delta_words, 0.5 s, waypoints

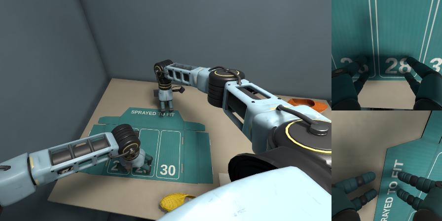R 1 637 493, 3 97 -26, 12 -26 -96, 36, tips 19 -26 111, 19 26 110, -19 26 110, -19 -26 111. L -113 627 211, 0 100 0, 100 0 -9, 78, tips 19 47 131, 19 -48 131, -19 -46 131, -19 47 131. Base. Head -34 52. Camera 643, 0 79 61, 100 0 0

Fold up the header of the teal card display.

R down 5 near 2 tipaway 0 close 1i500500500m500501500r500500500 L down 11 near 1 tipaway 0 close 1t500502500i500503500m500505501r500503500 B500500500
